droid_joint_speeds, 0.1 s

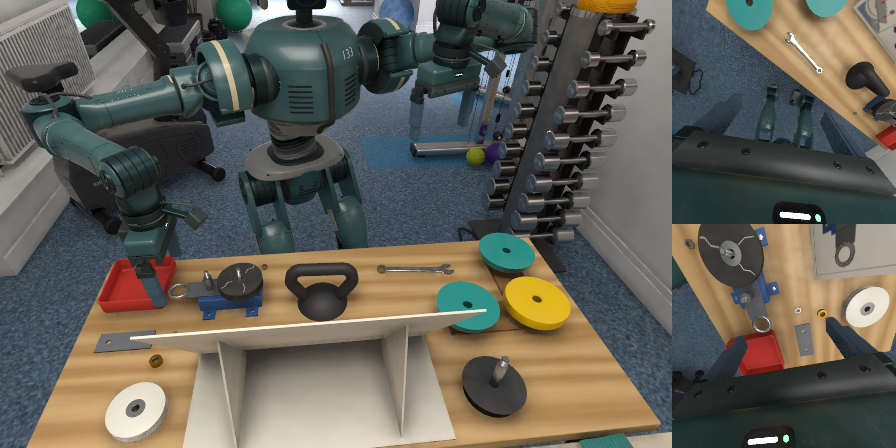R joints 39 89 -35 112 -90 93 -44, 361 -442 138, 1 0 -100, 92 -40 1, 110. L joints 110 31 -81 101 -68 106 -106, 404 103 311, 0 0 -100, 0 -100 0, 110. Torso joints 378. Base. Camera 935 -423 655, -68 38 -63, 49 87 0

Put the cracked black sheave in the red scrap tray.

[0.16, -0.53, 0.05, 0.49, -0.20, 0.41, 0.80, 0.00, 0.00, 0.00, 0.00, 0.00, 0.00, 0.00, 0.00, 0.00, 0.000, 0.000, 0.000, 0.00]
